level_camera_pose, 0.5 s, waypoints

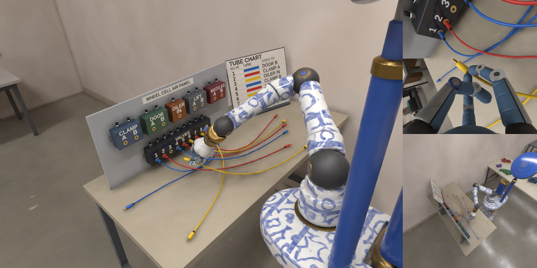R -102 702 965, -56 78 29, 69 63 -37, 15, tips 0 28 102, 9 0 144, -9 0 144. Base. Camera 814, -5 51 86, 100 9 0
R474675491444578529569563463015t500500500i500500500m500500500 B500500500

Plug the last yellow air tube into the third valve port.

R465678510456578544556562445000i485499492m514498492
